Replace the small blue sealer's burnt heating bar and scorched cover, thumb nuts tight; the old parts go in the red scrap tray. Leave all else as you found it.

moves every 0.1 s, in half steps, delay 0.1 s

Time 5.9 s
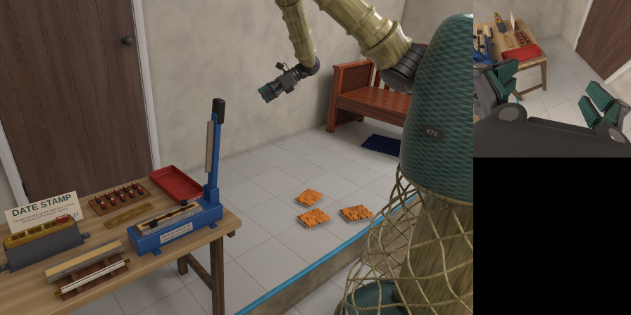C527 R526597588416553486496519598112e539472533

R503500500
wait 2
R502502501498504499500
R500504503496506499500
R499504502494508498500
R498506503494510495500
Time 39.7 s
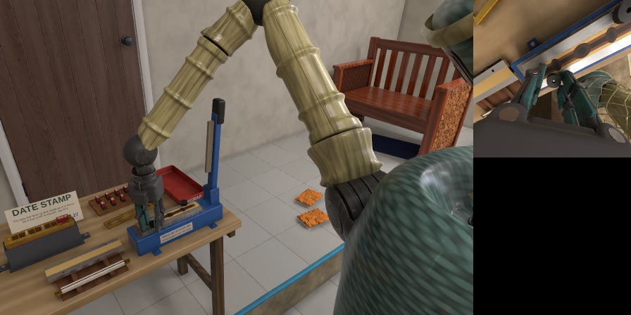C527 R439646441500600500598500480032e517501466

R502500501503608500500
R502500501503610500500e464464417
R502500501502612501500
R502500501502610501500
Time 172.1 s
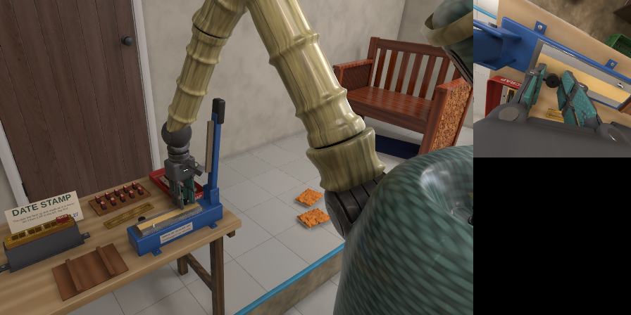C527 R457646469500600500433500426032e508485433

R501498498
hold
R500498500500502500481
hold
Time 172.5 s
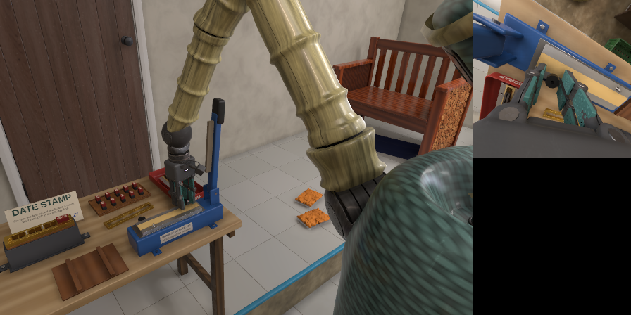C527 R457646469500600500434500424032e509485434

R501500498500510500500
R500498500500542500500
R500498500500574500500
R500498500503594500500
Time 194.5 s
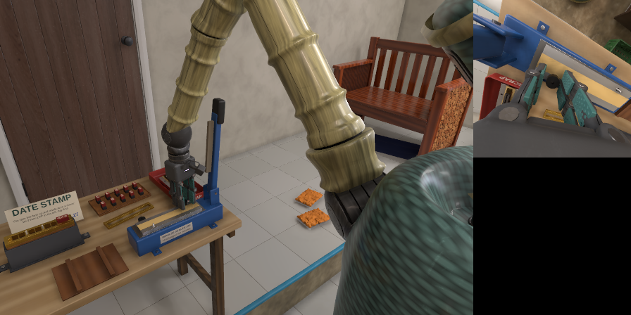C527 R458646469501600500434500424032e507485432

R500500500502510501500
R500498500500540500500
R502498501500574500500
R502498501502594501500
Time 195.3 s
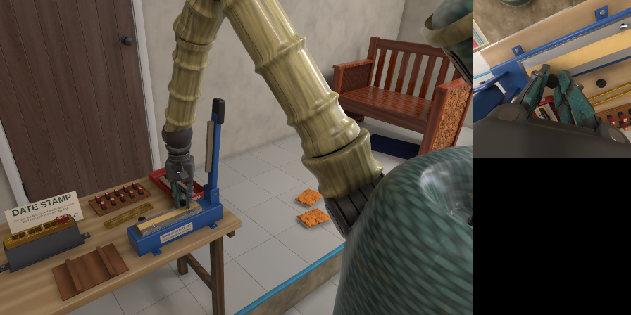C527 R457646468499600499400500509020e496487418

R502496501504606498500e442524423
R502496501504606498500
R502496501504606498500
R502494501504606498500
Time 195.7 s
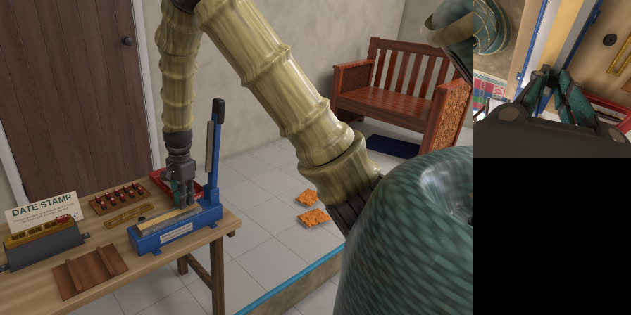C527 R457647468499600499436500577020e486491404

R502494501504604498500
R502494501503604500500
R502494501503606500500
R502494501504606501500
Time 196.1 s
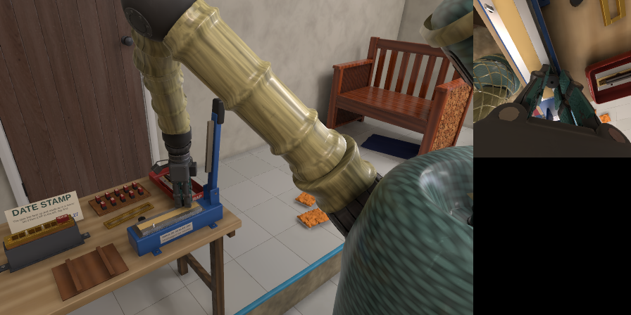C527 R457647468500600499508501600020e474501389

R502492501506602499500
R502492501504592498500
R502492501503574500500
R502492501503544500500
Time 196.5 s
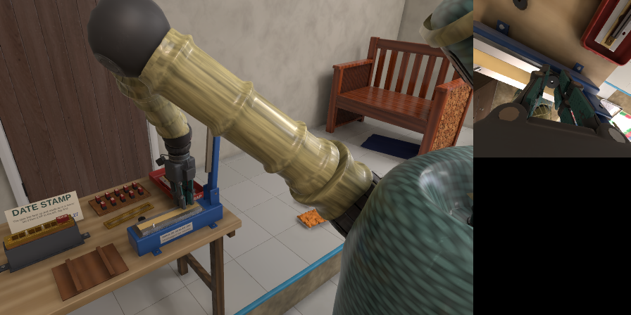C527 R457647468500600499571501571020e464512377

hold
hold
hold
R501498498500500500500
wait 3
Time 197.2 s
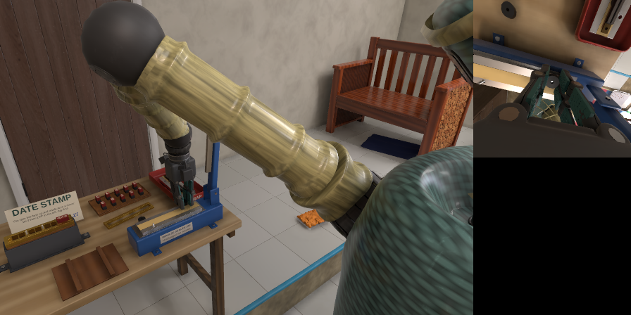C527 R457647468500600499579501561020e462515375

R502496501503498500512
R502494501503490500500
R500494500501460498500
R500498500500426500500
R502498501498406499500
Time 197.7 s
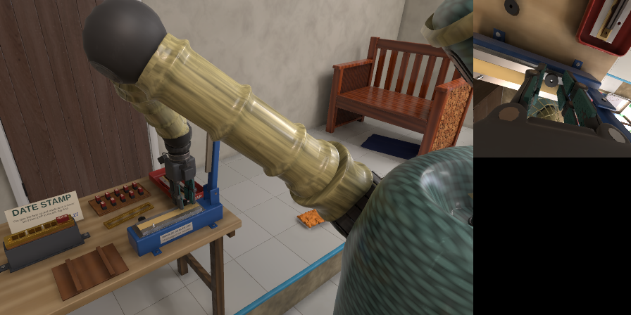C527 R457646469500600500571500571032e463513376

R503498500498400499500e541452549
R501500498498396499500
R501500498498396499500
R500500500498398499500
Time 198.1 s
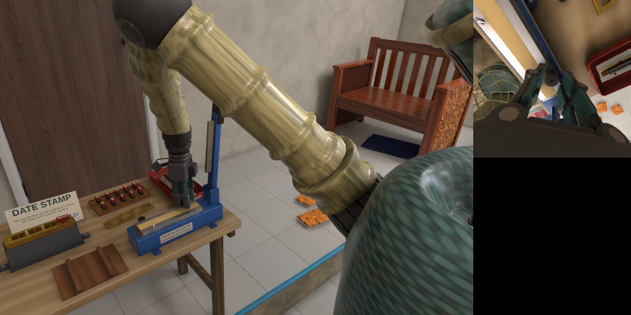C527 R458646469500600500505500600032e472502387

R500500500498396499500
R500498500498396499500
R498498499497396500500
R501500498497398500500
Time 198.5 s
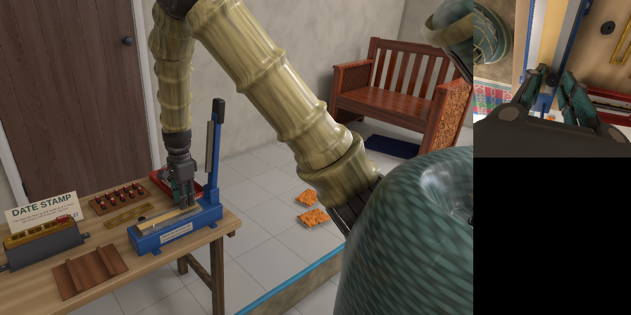C527 R458646469500600500433500574032e484493401

R501500498498398499500
R500500497500396500500
R500500500500396500500
R502500501498396499500
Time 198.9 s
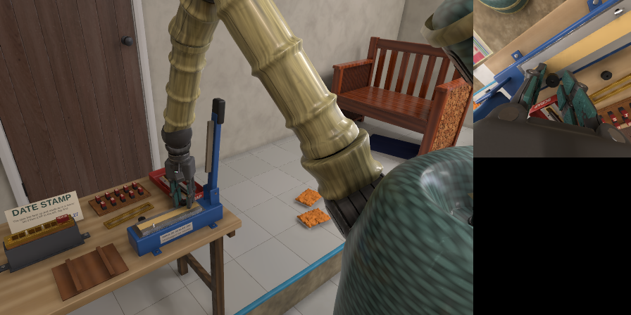C527 R457646469500600500400500506032e495487416

R500500500498398499500
R500500497498412499500
R500498497498428499500
R501498498500460500500
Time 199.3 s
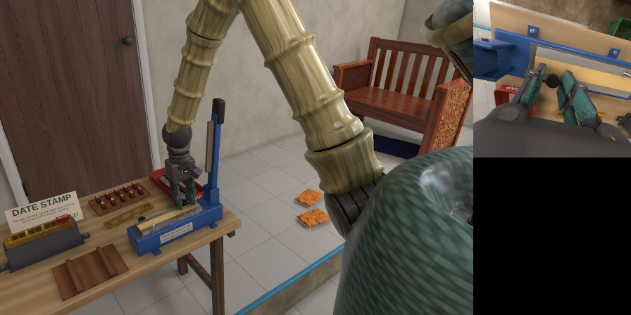C527 R457646469500600500422500437032e505486429

R500498500500486500500
R501500498
hold
hold
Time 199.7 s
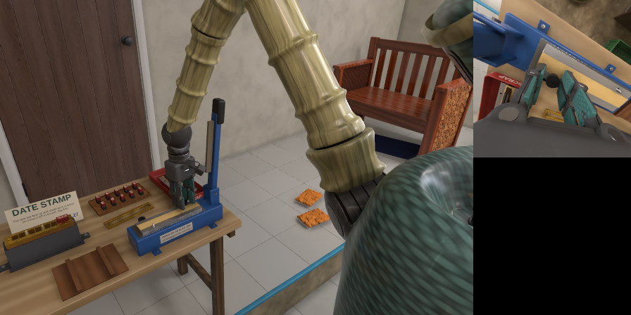C527 R457646469500600500435500424032e507486432

hold
R500498500500504500481
R498498499502512501500
R501500498502540501500
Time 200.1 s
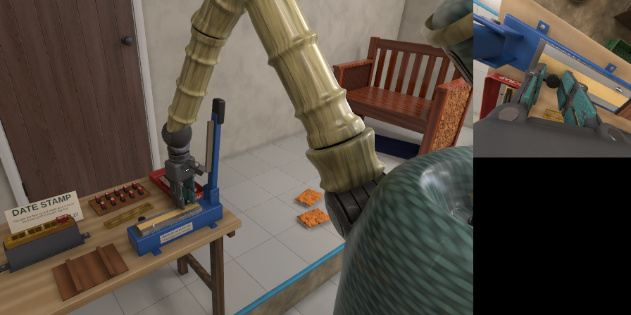C527 R457646469500600500433500425028e507486432

R503500500502572501500
R503498500500594500500
R503498500501602498500
R503498500503604500500
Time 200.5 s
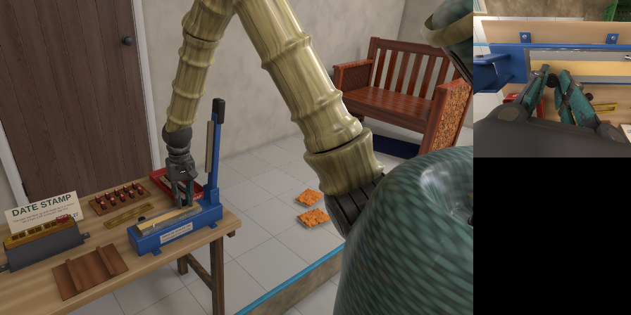C527 R457646468499600499404499471021e502486424

R503498500503604500500
R502498501503606500500
R502496501504606498500
R502496501504606498500
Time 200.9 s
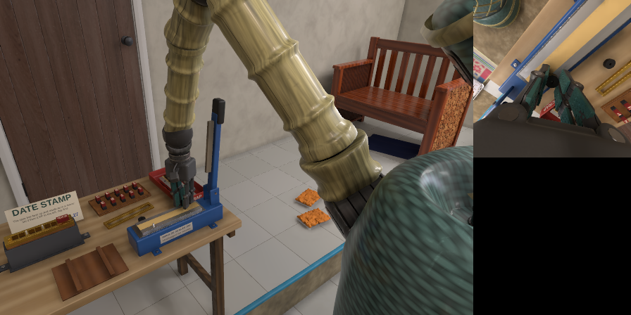C527 R457646468499600499412500547021e491489411

R502496501504606498490
R502496501503606500500e442540423
R502496501503606500500
R502496501503606500500
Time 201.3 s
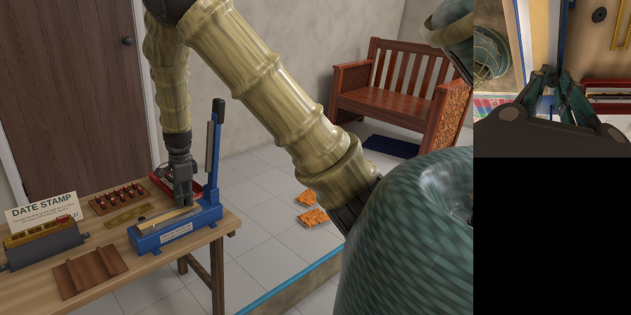C527 R457647468499600499469501595021e479496395

R501498498500474500500
hold
hold
hold
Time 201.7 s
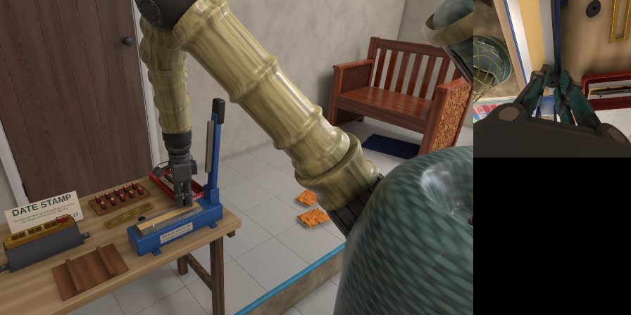C527 R457646468499600499468500595020e477498393

R501500498
R501500498500502500500
R503500500501510498500
R503498500502520497500
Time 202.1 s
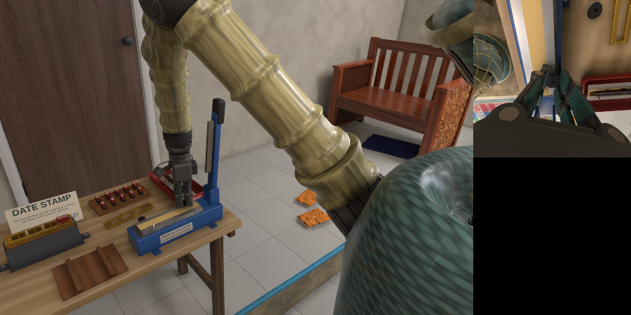C527 R457646468499600499469500595020e478497394

R501498498502524497500
R503498500501522498500
hold
hold
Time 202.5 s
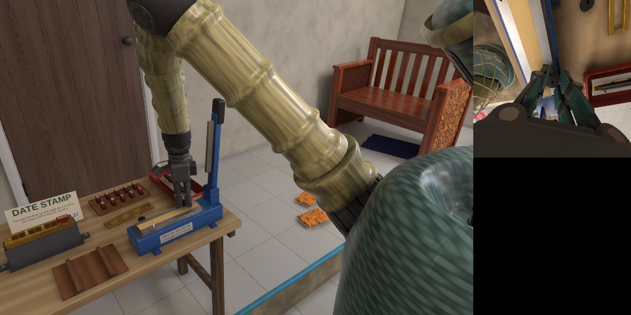C527 R457647468500600500484500599020e475499390

R503498500500514500500
R503498500500528500500
R503498500501532498500
R503498500501532498500
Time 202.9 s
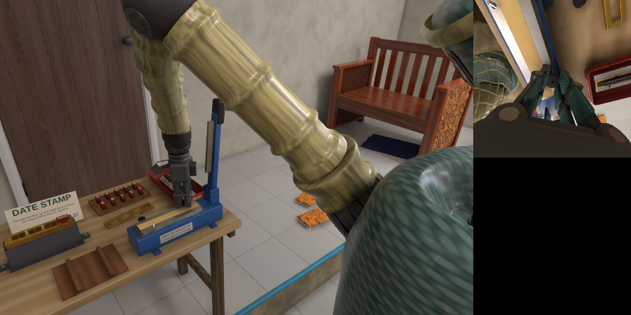C527 R457647468500600499496501600020e473501388

R503498500501534498500
R503498500502534501500
R503498500502534501500
R503498500501532498500
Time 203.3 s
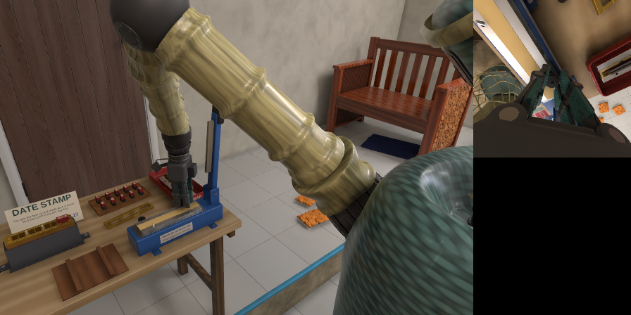C527 R457647468500600499519501598020e470504385

R503498500501520498500
hold
R503498500
hold
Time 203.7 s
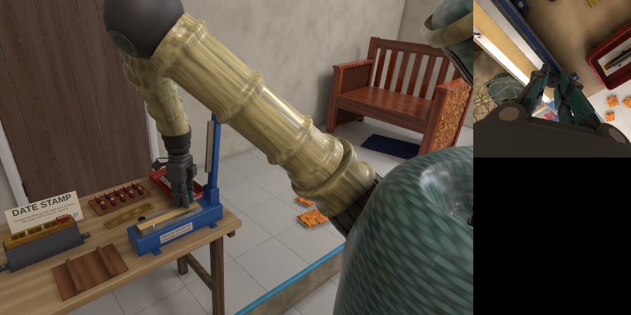C527 R457647468500600500529500596020e468506382

R501498498500500500500
hold
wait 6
R501498498500500500515
hold
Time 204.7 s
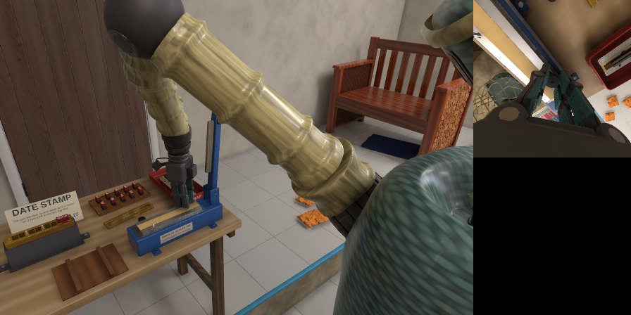C527 R457647468500600500529500596021e469506382

hold
R500500500
hold
hold
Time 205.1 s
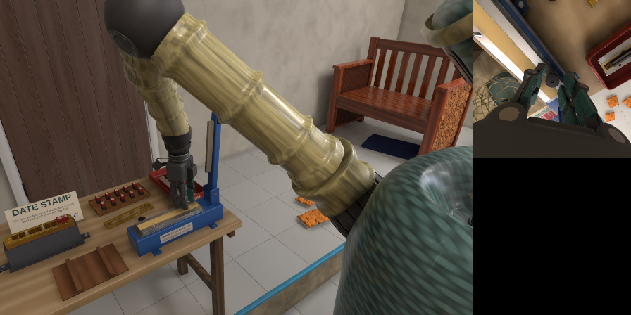C527 R457647468500600500529500596035e469506382

R500496500
R501478498500502500500
R498458499502498501500
R484448498505468506500
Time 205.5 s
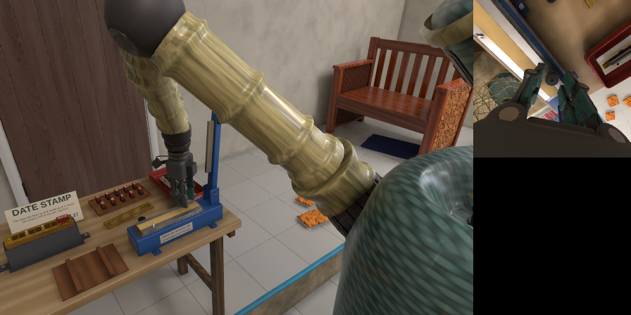C527 R457644468500600500530500595035e469505381

R467450498512434511500
R454466499521414515500
R444482499529406518500
R442492498529404514500
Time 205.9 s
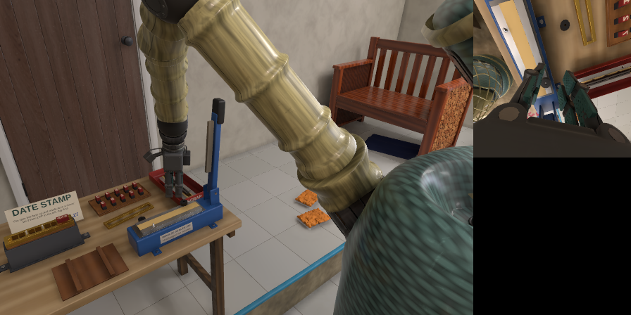C527 R449635468488599509481489597035e481494382

R445496497531402508500
R445502497532402501500
R448506497529402494500
R447512494527402487500
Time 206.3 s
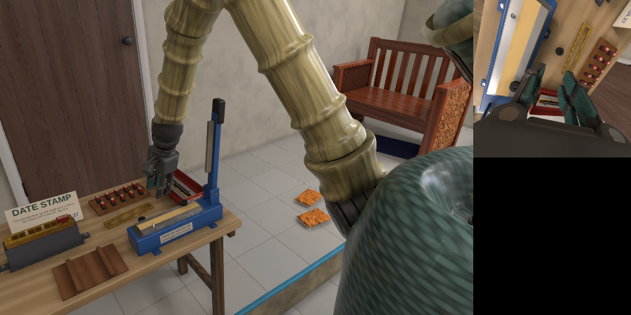C527 R437634468474595518423468555035e497483401

R449520495526402484500
R455532497526404484500
R464540499525408486500
R477544498524420488500
